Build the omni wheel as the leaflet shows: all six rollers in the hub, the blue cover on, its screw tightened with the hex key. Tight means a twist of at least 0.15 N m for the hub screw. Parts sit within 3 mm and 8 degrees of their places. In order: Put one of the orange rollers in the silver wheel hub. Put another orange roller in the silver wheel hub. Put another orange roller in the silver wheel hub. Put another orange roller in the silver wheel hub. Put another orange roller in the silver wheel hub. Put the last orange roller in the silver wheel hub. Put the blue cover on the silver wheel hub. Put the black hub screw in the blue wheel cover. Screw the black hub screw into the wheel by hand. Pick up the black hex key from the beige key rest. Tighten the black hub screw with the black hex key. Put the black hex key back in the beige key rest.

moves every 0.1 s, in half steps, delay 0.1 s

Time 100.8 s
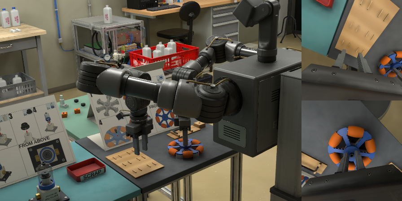C521 R522711671500600500501500400019e562618709 L475700635500600500564500576036e442607590

R500498502500376500500
R500498500500374500500
R500500500500374500500
R500500500500374500500e496470488
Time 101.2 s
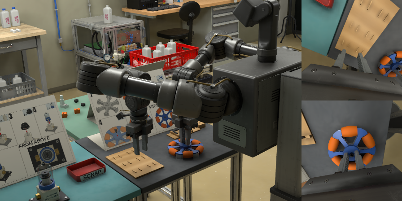C521 R522710671500600500573500432019e562612707 L475700635500600500564500576036e442607590

R500500500500374500500
R500500500500374500500
R500500500500374500500e496468484
R502500500500374500500
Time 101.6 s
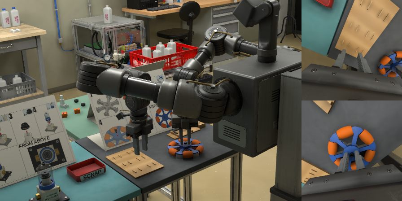C521 R522711671500600500600500508019e561607704 L475700635500600500564500576036e442607590

R502498500500374500500
R500498500500372500500e499486494
R500498500498372500500
R500500500498374500500e500504502
